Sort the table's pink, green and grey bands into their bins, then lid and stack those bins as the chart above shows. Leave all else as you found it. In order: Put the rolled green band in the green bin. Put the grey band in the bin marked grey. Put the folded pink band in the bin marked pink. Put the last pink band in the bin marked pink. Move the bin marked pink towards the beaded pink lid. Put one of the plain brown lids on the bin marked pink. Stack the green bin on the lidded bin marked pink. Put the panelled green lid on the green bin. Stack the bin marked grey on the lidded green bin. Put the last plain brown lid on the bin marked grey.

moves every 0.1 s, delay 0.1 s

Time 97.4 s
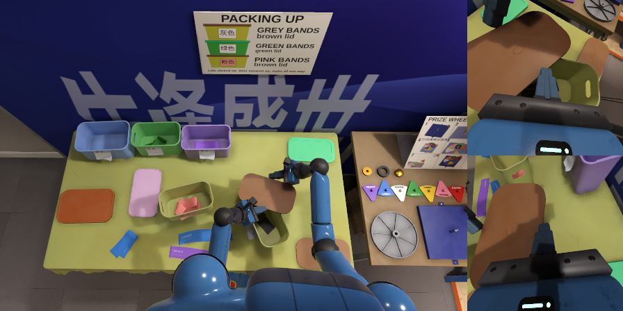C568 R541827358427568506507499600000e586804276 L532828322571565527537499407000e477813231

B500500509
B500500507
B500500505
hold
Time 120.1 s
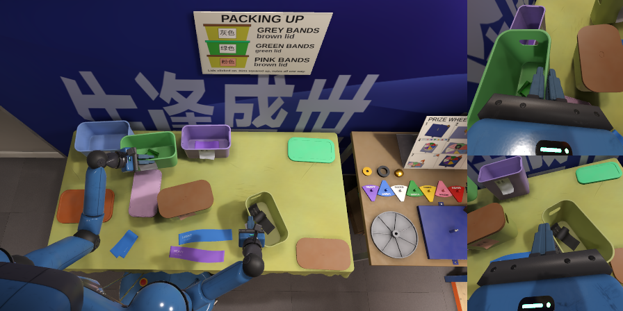C568 R517814310501562579600500499000e453815232 L414811373569567527512526404011e358809287

L533476465500494498500
L535479465500496498500
L535482463500497498500
L535485460500499497500
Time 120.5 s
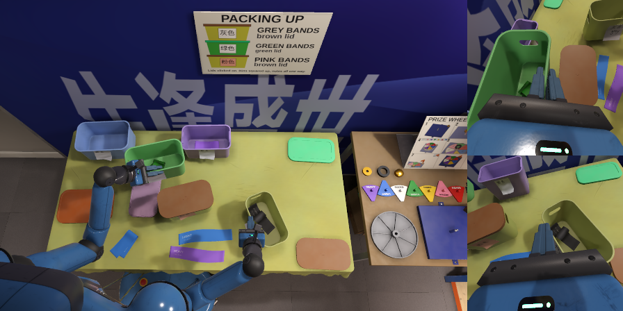C568 R517814310501562579600500499000e453815232 L428798355566566535523526406011e363811279

L530489462
L523491469500501498500
L515494480
L506497492
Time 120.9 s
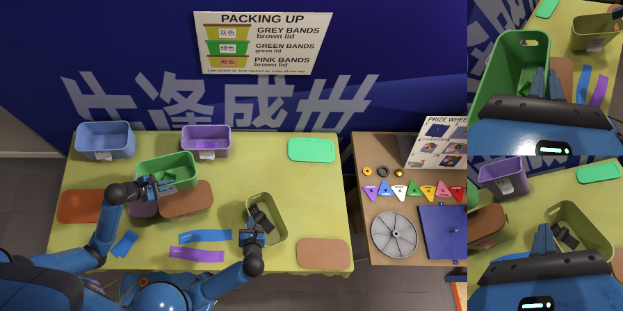C568 R517814310501562579600500499000e453815232 L440794341568565535525525406011e366812274

L501499499
hold
hold
hold
